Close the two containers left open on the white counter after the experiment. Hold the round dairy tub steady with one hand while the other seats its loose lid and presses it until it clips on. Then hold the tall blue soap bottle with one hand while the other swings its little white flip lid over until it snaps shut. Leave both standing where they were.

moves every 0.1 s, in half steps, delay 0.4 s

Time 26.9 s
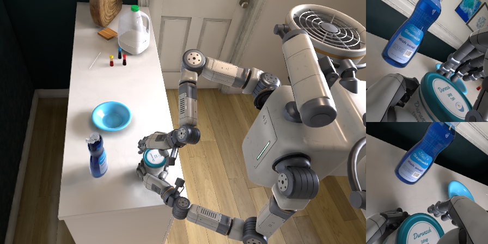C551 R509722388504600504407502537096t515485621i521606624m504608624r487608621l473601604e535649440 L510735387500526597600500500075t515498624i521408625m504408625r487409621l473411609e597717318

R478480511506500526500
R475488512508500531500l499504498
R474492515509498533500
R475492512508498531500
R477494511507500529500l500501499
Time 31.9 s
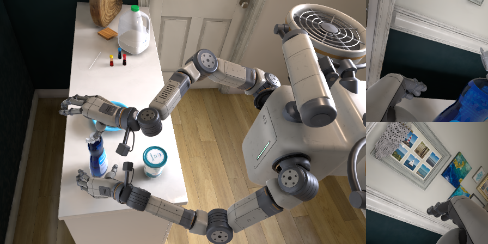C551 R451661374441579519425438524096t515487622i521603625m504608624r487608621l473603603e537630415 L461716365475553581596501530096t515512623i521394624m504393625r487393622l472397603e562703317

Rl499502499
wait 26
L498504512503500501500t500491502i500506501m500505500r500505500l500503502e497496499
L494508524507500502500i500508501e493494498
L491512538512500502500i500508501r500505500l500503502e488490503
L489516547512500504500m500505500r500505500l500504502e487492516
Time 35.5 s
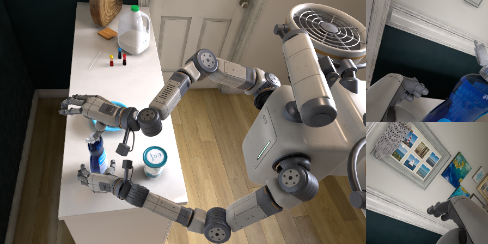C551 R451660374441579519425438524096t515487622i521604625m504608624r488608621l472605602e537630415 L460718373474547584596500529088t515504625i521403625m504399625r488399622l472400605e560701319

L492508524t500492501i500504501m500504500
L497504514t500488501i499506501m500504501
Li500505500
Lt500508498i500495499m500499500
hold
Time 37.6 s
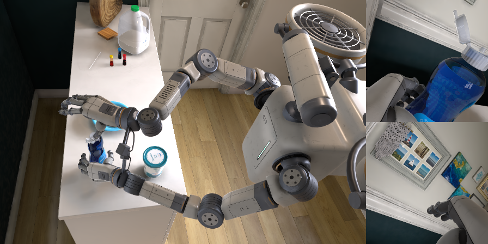C551 R451661374441579519425438524096t515487622i521604625m504608624r488608621l472605602e537630415 L456722384473544586596500529070t515495624i521410626m504409625r488409622l473412609e556699328

Lt500493499i500499499m500499499r500501500l500498500
Lt500486499i500498499m500499499l501500500
Lt500483499i500501499m500502499l500499500
R500500500 Lt500486499i500503500l500499500
Lt500486499i500506500m500506499l500499500
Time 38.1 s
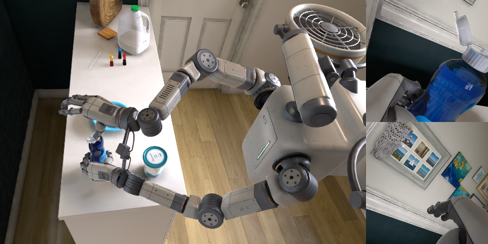C551 R451661374441579519425438524096t515487622i521605625m504608624r488608621l472605602e537630415 L456722384473544586596501529053t515493624i521426626m504422626r487418622l472412609e556699328

Ll500499500
hold
Lr500503499l500499500
Ll500499500
hold
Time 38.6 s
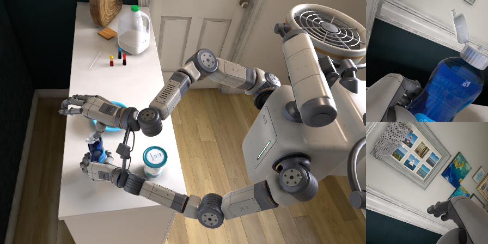C551 R451660374441579519425438524096t515487622i521605624m504608624r488608621l472605602e537630415 L456722384473544586596501529051t516488624i521424625m504420625r487417622l473413610e556699328

hold
hold
hold
hold
hold
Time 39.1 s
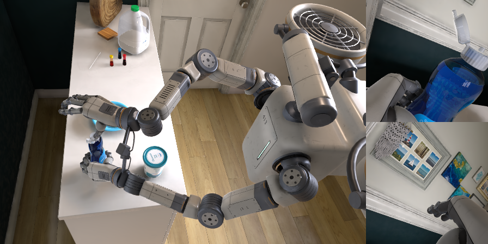C551 R451660374441579519425438524096t515487622i521605624m504608624r487608621l472605602e537630415 L456722384473544586596501529049t516488624i521426625m504422625r487418621l473411609e556699328

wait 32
Lt499487498r501503500
hold
R488506492e496520491
R476514484e493538477
R464530475e495552459
R457540474
R468548485
R484550498
R495548510
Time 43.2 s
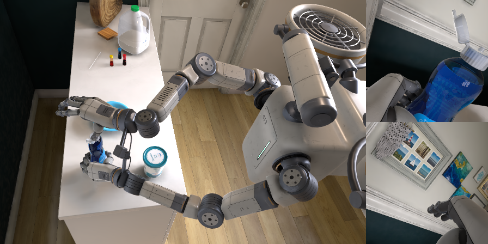C551 R448663372442579519425439524096t515487622i521606624m504608624r488608621l472605602e536637410 L456722384473544586596500529049t515487624i521426625m504422625r488418621l473411609e556699328

R500542517
R503522525498500501500
R507502529
R507488534
R505486535
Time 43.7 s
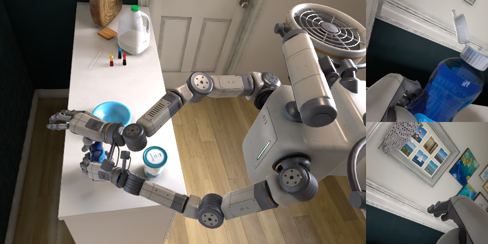C551 R442675371442579519425438524096t515487622i521606624m504608624r488608621l472605602e536644405 L456722384473544586596500530049t515487624i521426625m504422625r488418621l473411609e556699328

R505484535 Lt501488499i499505499
R505488535 L500502500
R505496535
R506504536
R503508535
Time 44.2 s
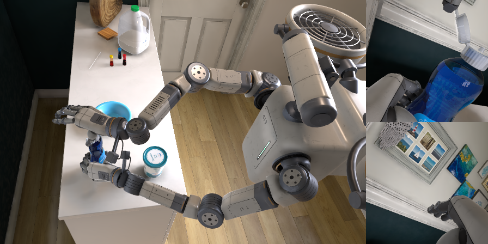C551 R444675378441579519425438524096t516487622i521606624m504608624r487608621l472605602e534642415 L456722384473544586596501529048t515487624i521426625m504422625r488418621l473411609e556699328

R504510533
R504514522
R501518514
R500518506
R501516502
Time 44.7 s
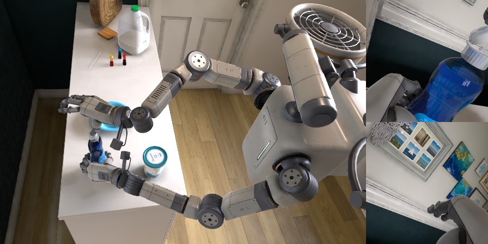C551 R446674388441579519425438524096t515487622i521606624m504608624r487608621l472605602e534639426 L456722384473544586596501530048t516487624i520426625m504422625r488419621l473411609e556699328

R500516500
R498520501t501498500
R496522501
R496524501t501496499
R496526500502500499500t501494498
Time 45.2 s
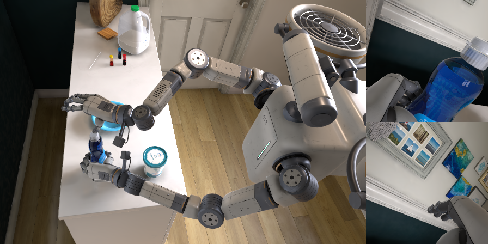C551 R447677391441578518425438524096t514488623i521606624m504608624r488608621l472605602e534640429 L457722384473544586596501529048t516487624i520426625m504422625r488419621l473411609e556699328

R496526500t501493497
Rt502491497
Rt502490497
Rt502489496 Lt498488499r500502500
R497524499t502488496
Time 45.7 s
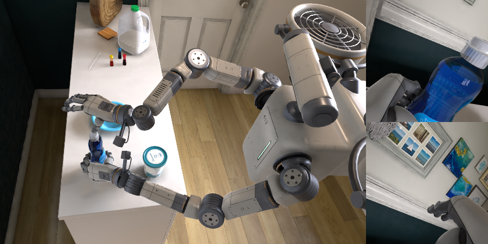C551 R447678391441579518425439524096t514492624i521606624m504608624r487608621l472605602e534640429 L457722384473544586596501529048t516487624i520426625m504422625r488419621l473411609e556699328

R497522499t503489496 Lt498490499i500503500m501503500
R497508499t499490496 Lt500496500i500501500m500501500r500501500
R499490496t501491496 Lt501500500i500499500m500499500r500499500
R503458497t503492496 Lt501502500i500496500m500497500r500497500l500497499
R512426502t503500500 L500500496t500504500i500494500m500495500r500495500l500495498
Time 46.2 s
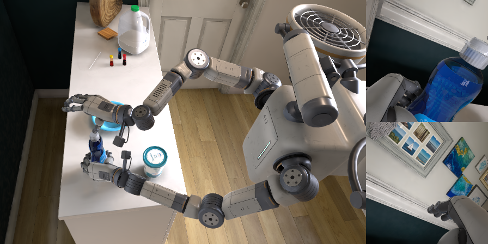C551 R447678391442579518425439524096t514488623i521606624m504608624r488608621l472605602e534640429 L457722384473544586596501529049t516488624i520426625m504422625r488419622l473411609e556699328

R536422510501500502500t501506503 L502498495t499514500i500481500m500485500r500485500l499487494
R555434513t499507503 Lt499525497i500475500m500476500r500479500l500490495
R553454514t498505502 L502500499t499518498i500479500m500479500
R540470510t499503501 L501502497m500487499l500494497
R521486505 L503502486i501495499r500495500l499494497
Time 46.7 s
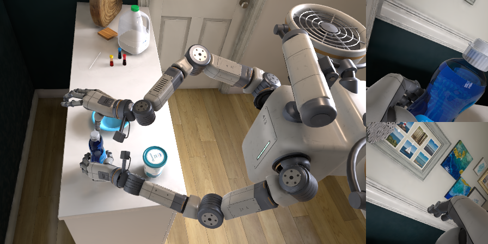C551 R448670392442579519425439524096t516479619i521606624m504608624r487608621l472605602e535636430 L456722384473544586596500529055t517492624i520423625m504420625r488417622l473409609e556699328

R507496502 L508500476m500498500r500497500l499494497
L510498466l499496498
L512494461
L514486449
L517476440
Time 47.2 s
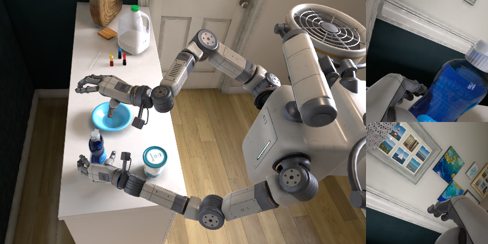C551 R459658394441579518425438524096t515486622i521606624m504608624r488608621l472605602e539627438 L457722382473544586596500529096t515513623i521397625m504395625r488395622l473399604e557699326

L519470434
L521468434
L518476448
L511484463
L505492481
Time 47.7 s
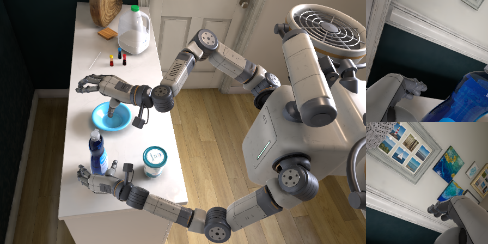C551 R459658394441579518425438524096t515486622i521606624m504608624r488608621l472605602e539627438 L461718368473544586596501530096t515513623i521394624m504394625r488393622l472396602e563702314

hold
hold
hold
hold
hold
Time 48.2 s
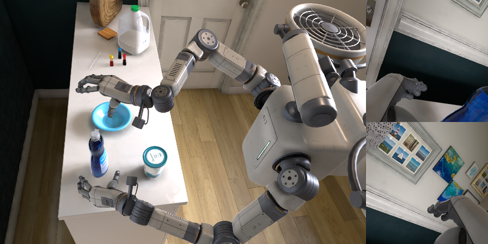C551 R459658394441579518425438524096t515486622i521606624m504608624r488608621l472605602e539627438 L464714358473544586596501529096t515513623i521394624m504394625r488393622l472396602e566702307

hold
hold
hold
hold
hold
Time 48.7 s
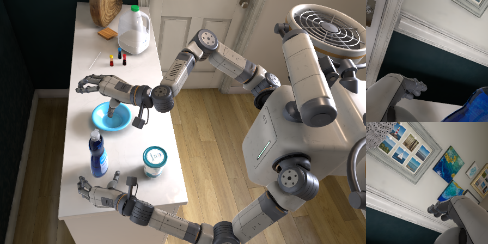C551 R459658394441579518425438524096t515486622i521606624m504608624r488608621l472605602e539627438 L464714358473544586596501529096t515513623i521394624m504394625r488393622l472396602e566702307

hold
hold
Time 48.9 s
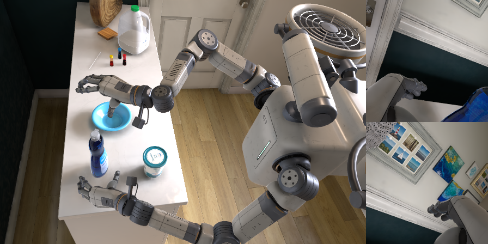C551 R459658394441579518425438524096t515486622i521606624m504608624r487608621l472605602e539627438 L464714358473544586596501529096t515513623i521394624m504394625r488393622l472396602e566702307

hold
hold
hold
hold
hold
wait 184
done
